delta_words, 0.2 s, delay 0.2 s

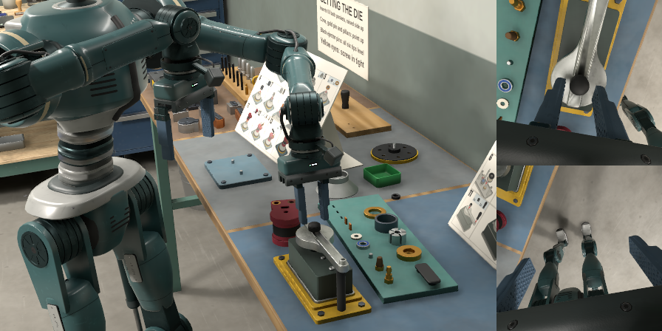R -136 503 1319, 0 100 0, -53 0 -85, 110. L 83 689 1371, 5 99 -14, -96 0 -30, 33. Base. Camera 832, -2 39 92, 100 6 0

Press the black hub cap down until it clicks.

R right 0 L up 4 near 3 tipaway 8 tipleft 2 B500500500
